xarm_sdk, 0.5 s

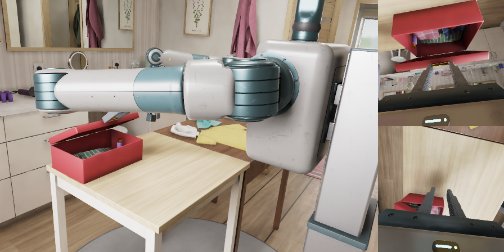R 706 -184 177, 0 0 -100, -100 -3 0, 36. L 688 64 216, 82 1 -58, -2 100 0, 50. Base. Camera -161 769 534, 55 -78 -30, -80 -59 7
right.set_servo_cartesian([706.1, -183.7, 177.0, 179.7, -0.2, -88.1])
right.set_gripper_position(238)
left.set_servo_cartesian([688.2, 63.7, 215.7, -179.9, 54.7, -178.8])
left.set_gripper_position(332)
base.move(0.0, 0.0, 0.0)

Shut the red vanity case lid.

right.set_servo_cartesian([706.1, -183.8, 176.4, 179.8, -0.2, -88.1])
left.set_servo_cartesian([669.1, 62.9, 170.2, -179.9, 59.6, -178.8])
left.set_gripper_position(290)
base.move(-0.1, 0.0, 0.0)
